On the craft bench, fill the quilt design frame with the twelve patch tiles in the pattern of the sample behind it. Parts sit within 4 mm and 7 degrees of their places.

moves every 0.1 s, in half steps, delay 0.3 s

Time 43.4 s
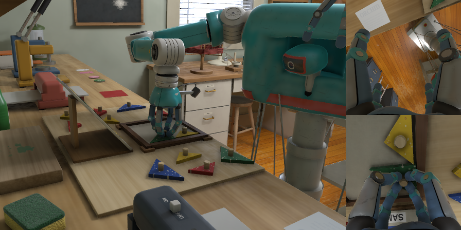C518 R493585465497600497462496408012t500487622i513500623m500512622r488500622e473536535 L577513406500600500418500558126t500573623i573500623m500427623r427500623e645480391

R515458508t500496501i504500501m500504501r496500501
R537448518502500499500t500496501m500504501r496500501
R553456528504498498500
R559476531504500498500i502500500m500502500r498500500
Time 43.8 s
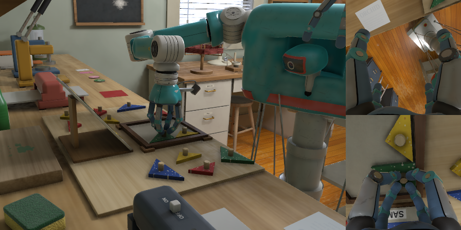C518 R493582465498600497461497408016t500485622i515500622m500515622r486500622e472534535 L577513406500600500418500558126t500573623i573500623m500427623r427500623e645480391

R548498526503500496500t500499500r498500500
R530510517m500501500
R515510508
hold
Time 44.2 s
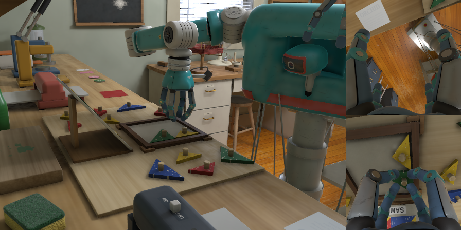C518 R503574469498600499461498408024t500481623i518500623m500518623r482500623e472532534 L577513406500600500418500558126t500573623i573500623m500427623r427500623e645480391

R503500501
hold
hold
hold
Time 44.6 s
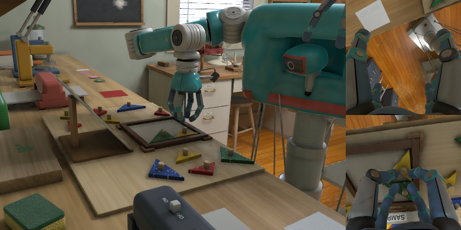C518 R507576471500600499462499408025t500481623i519500623m500519623r480500623e472533534 L577513406500600500418500558126t500573623i573500623m500427623r427500623e645480391

R500508500
R502520499
R503532501
R501534502t500504500i497500500m500496500r503500500
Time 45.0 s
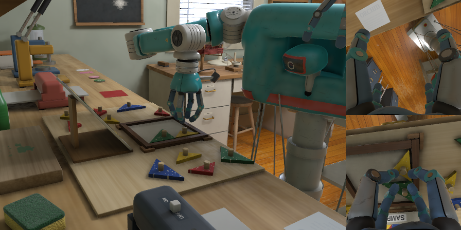C518 R507576471500600499462499408025t500481623i519500623m500519623r480500623e472534534 L577513406500600500418500558126t500573623i573500623m500427623r427500623e645480391

R501526502i496500500m500495500r504500500
R501516502t500504500i496500500
R500508500t500504500i496500500m500495500r504500500
Rt500504500i495500500m500496500r504500500
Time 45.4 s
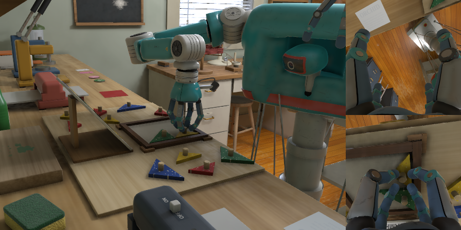C518 R507583471500600500462499408022t500482623i518500623m500518623r481500623e473537534 L577513406500600500418500558126t500573623i573500623m500427623r427500623e645480391

Rr504500500
R503500501t500502499i496500498m500496498r503500498
Rt500506496i490500494m500489494r510500494
Rt500511494i485500491m500484490r515500491
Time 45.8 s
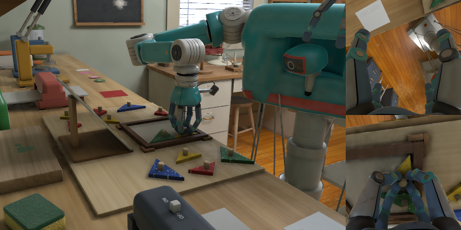C518 R507585471500600500462500408013t500487623i513500623m500513623r486500623e473538535 L577513406500600500418500558126t500573623i573500623m500427623r427500623e645480391

Rt500511493i486500491m500484490
Rt500510494
Rt500510494i486500492r514500492
R503496501
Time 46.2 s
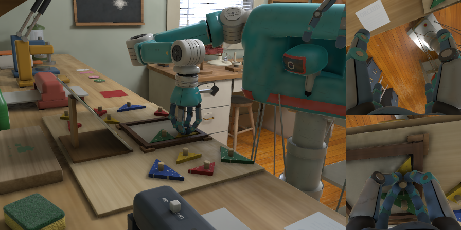C518 R507585471500600500462499408009t500488622i511500622m500510622r489500621e473538534 L577513406500600500418500558126t500573623i573500623m500427623r427500623e645480391

R504496500500502500500
R506496499
Rt500508496i490500494m500489494r511500494
R503498501t500503499i496500498m500496498r504500498
R501500502t500499500i501500500m500501500r499500500
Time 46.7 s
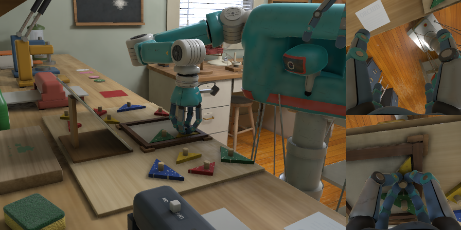C518 R507585471500600500461500408008t500489622i510500621m500510621r489500621e473538534 L577513406500600500418500558126t500573623i573500623m500427623r427500623e645480391

R501498502t500498500i502500500m500502500r498500500
R501496502t500497500i502500500m500502500r498500500
R500494500
R500490500r499500500
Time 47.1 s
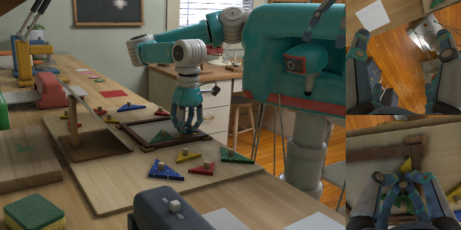C518 R508585471500600500461499408010t500488622i511500622m500511622r488500621e474539534 L577513406500600500418500558126t500573623i573500623m500427623r427500623e645480391

R501478502t500499500i502500500m500503500r499500500
R495464504t500496501i505500501m500505501r496500501
R471454509500494500500m500505501
R444454518500488500500i504500501m500504501r496500501
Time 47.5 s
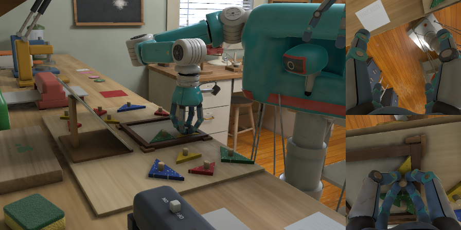C518 R508584470500600500461500408014t500485622i513500622m500513622r486500621e473538534 L577513406500600500418500558126t500573623i573500623m500427623r427500623e645480391

R418466528500484500500r497500501
R405482534502482499500i502500501
R399490539502480499500t500499500m500501500
R399492539500480500500m500501500
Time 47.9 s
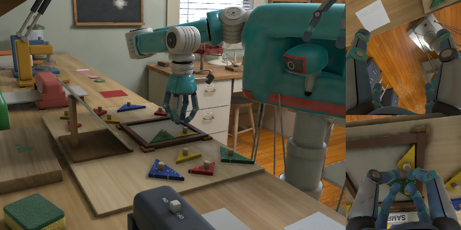C518 R502576472500600500465499406022t500482623i517500622m500517623r483500622e472532537 L577513406500600500418500558126t500573623i573500623m500427623r427500623e645480391

R400492541498480501500
R400494541500480500500
R398496538500480500500
R397498534500478500500
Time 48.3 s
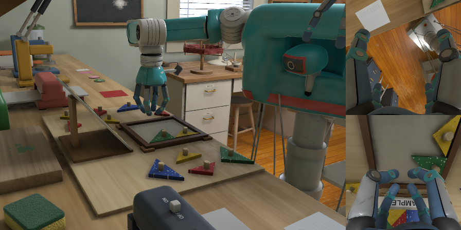C518 R483574479500600500477500403024t500481623i519500623m500518623r481500623e471525552 L577513406500600500418500558126t500573623i573500623m500427623r427500623e645480391

R397498530498478501500
R396500523498476501500
R393500513501476502500
R396502501501476502500
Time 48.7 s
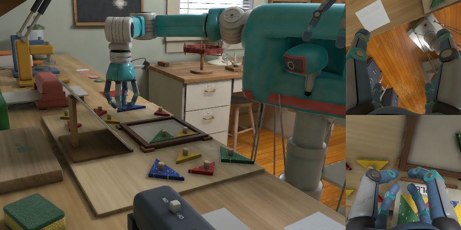C518 R458573489501600500493500400025t500481623i519500623m500519623r481500623e472520560 L577513406500600500418500558126t500573623i573500623m500427623r427500623e645480391

R410506488501476502500
R428508479499480503500
R453510480499486503500
R476512487501492502500
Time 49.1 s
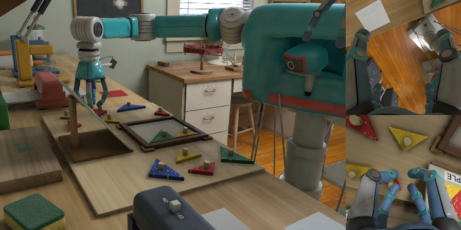C518 R436574492501600500510500401025t500481623i519500623m500519623r481500623e471522555 L577513406500600500418500558126t500573623i573500623m500427623r427500623e645480391

R490508494
hold
hold
hold
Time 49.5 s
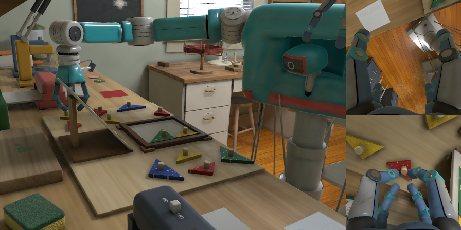C518 R424577489500600500521500402025t500481623i519500623m500519623r481500623e470525545 L577513406500600500418500558126t500573623i573500623m500427623r427500623e645480391

R505508502
R507520501
R505532502
R504536500t500504500i495500500m500496500r503500500
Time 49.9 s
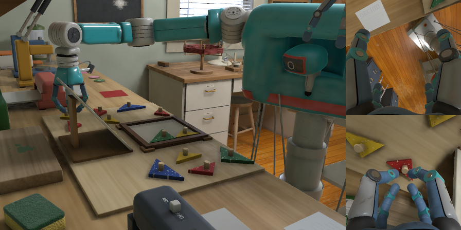C518 R424577489500600500521500402025t500481623i519500623m500519623r481500623e470525544 L577513406500600500418500558126t500573623i573500623m500427623r427500623e645480391

R503528501t500505500r504500500
R501516502i494500499m500496500r504500500
R501504502t500505500i495500499m500495500r505500500
Ri496500500m500495500r505500500
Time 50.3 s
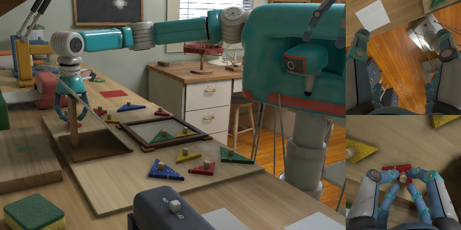C518 R425585489500600500521500402022t500482623i518500624m500518623r482500623e471528544 L577513406500600500418500558126t500573623i573500623m500427623r427500623e645480391

Rt500503499i494500498m500495498r505500498
Rt500501500i499500500m500498500r502500500
R501482502t500504498i494500497m500494497r506500497
R504464503t500509495i488500493m500487493r513500493
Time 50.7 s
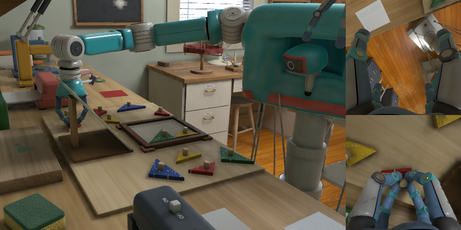C518 R425586489500600500521500402012t500488623i512500623m500513623r487500623e471529544 L577513406500600500418500558126t500573623i573500623m500427623r427500623e645480391

R514444511t500513493i482500489m500481489r519500489
R532438520499498498500m500483490r517500490e500466542
R562456532499496498500m500483490r517500490e503462567
R590478539500494500500e510470582
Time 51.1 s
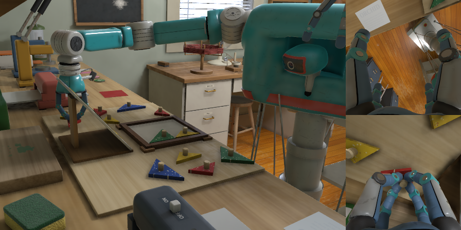C518 R425582489500600500521501402009t500489622i511500622m500511622r489500622e471528545 L577513406500600500418500558126t500573623i573500623m500427623r427500623e645480391

R606492531500492500500e512472572
R609492514500492500500m500484490r516500490e512474552
R611498496501492497500t500510494i484500491m500484491r516500491
R610496479499492498500
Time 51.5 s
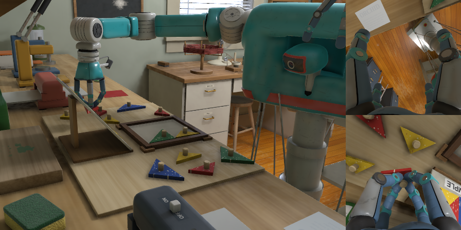C518 R440574495499600500525500403008t500490622i510500622m500511622r489500622e472521558 L577513406500600500418500558126t500573623i573500623m500427623r427500623e645480390

R606498467499494498500
R603498460500494500500
R600498454500492500500
R599500452500492500500
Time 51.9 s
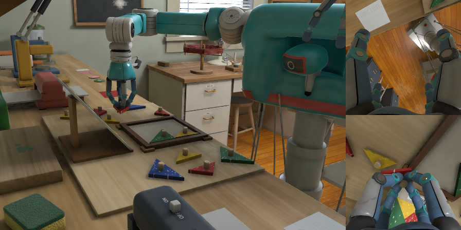C518 R463574492500600500530500405008t500490622i510500622m500511622r489500622e473517564 L577513406500600500418500558126t500573623i573500623m500427623r427500623e645480391

R597502453500494500500i485500491m500485491r515500491
R593504458500494500500
R576514468
R555524480499496498500
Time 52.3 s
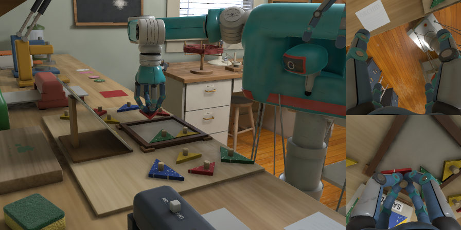C518 R485574482499600500535500406008t500490622i510500622m500511622r489500622e471524555 L577513406500600500418500558126t500573623i573500623m500427623r427500623e645480391

R529528491
R511524499
R503514501
hold
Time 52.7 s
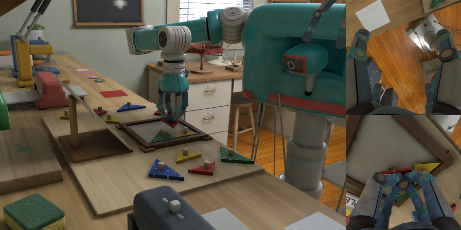C518 R499578475500600500538500408008t500490622i510500622m500511622r489500622e471531542 L577513406500600500418500558126t500573623i573500623m500427623r427500623e645480391

hold
hold
R497506504502502499500
R497514504503504501500
R499514503
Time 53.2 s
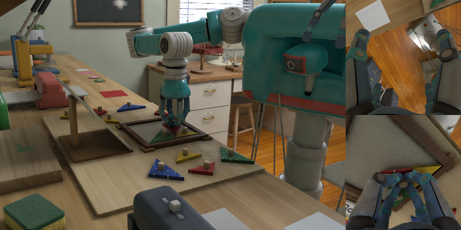C518 R500581475500600500538500408008t500490622i510500622m500511622r489500622e472533542 L577513406500600500418500558126t500573623i573500623m500427623r427500623e645480391

R502510499
R503506492
R502502486t500508496i489500494m500488494r512500494
R501498488t500503499i496500498m500496498r504500498
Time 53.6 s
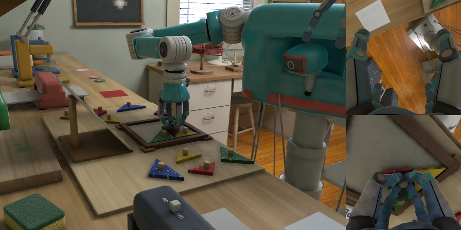C518 R499584476500600501536501407008t500490622i510500622m500511622r489500622e472534542 L577513406500600500418500558126t500573623i573500623m500427623r427500623e645480391

R502498495t500499500i501500500m500501500r499500500
Rt500498500i502500500m500502500r498500500
R501496502t500497500i503500500m500503500r497500500
Rt500497500i503500500m500503500r497500500
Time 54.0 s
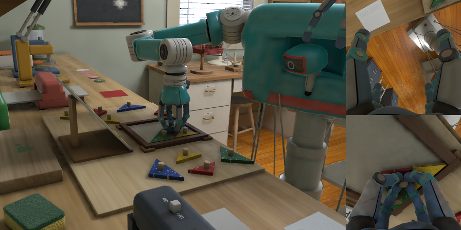C518 R499585473500600501536501407009t500489623i511500622m500511623r489500623e472536540 L577513406500600500418500558126t500573623i573500623m500427623r427500623e645480391

R501492502i503500500m500503500r497500500
R501478502t500497500i503500500m500503500
R498464505t500496500i505500500m500504500r496500500
R485454525500504500500
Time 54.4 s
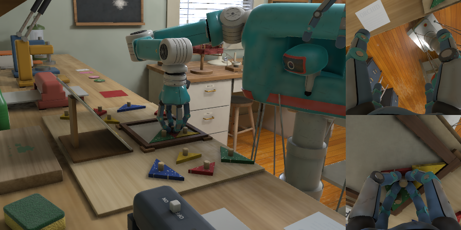C518 R499585473500600501536501407015t500486623i514500622m500514623r486500623e472536539 L577513406500600500418500558126t500573623i573500623m500427623r427500623e645480391

R471454551500508500500i503500501m500503501
R458466574500512500500
R448480587499512498500t500499500
R445488593499514498500
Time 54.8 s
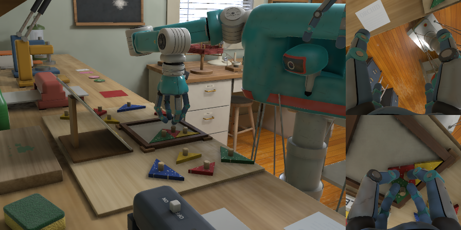C518 R497577476500600501535501406023t500482623i518500622m500518623r482500623e471532541 L577513406500600500418500558126t500573623i573500623m500427623r427500623e645480391

R445492593500514500500
R447494592500514500500
R447496592500514500500
R445498593500514500500
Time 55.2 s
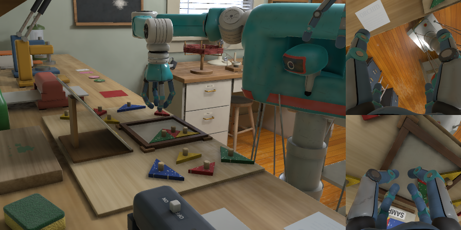C518 R488574492501600500527500404025t500481623i519500623m500519623r481500623e473520563 L577513406500600500418500558126t500573623i573500623m500427623r427500623e645480391

R445500593500514500500
R444502591500514500500
R445504589500514500500e547426511
R451506579500512500500
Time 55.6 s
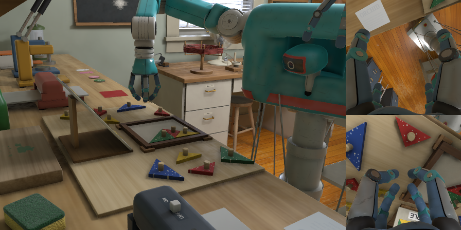C518 R475573515500600500516500401025t500481623i519500623m500519623r481500623e484497581 L577513406500600500418500558126t500573623i573500623m500427623r427500623e645480391

R460506566498510501500
R475510545
R488514526501504502500
R494510512
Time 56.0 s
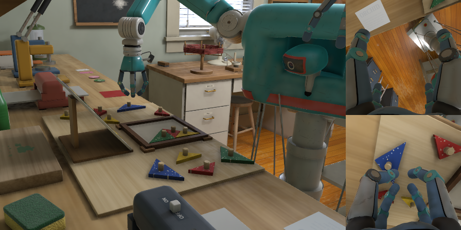C518 R464575533500600500506500400025t500481623i519500623m500519623r481500623e494480583 L577513406500600500418500558126t500573623i573500623m500427623r427500623e645480391

hold
hold
hold
hold
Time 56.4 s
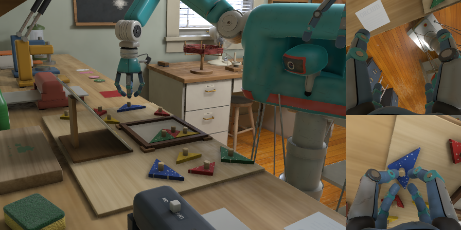C518 R461577538500600500504500400025t500481623i519500623m500519623r481500623e495478584 L577513406500600500418500558126t500573623i573500623m500427623r427500623e645480391

R502498499
hold
R502498499
hold
R500498500
hold
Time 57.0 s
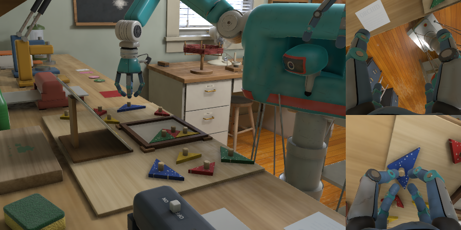C518 R461577537499600500504500400025t500481623i519500623m500519623r481500623e495479584 L577513406500600500418500558126t500573623i573500623m500427623r427500623e645480391

R500500500
R498508501
R495520503
R495530503
R496532502t500503501i495500500m500495500r503500501
R500526500t500504501m500494500r504500501
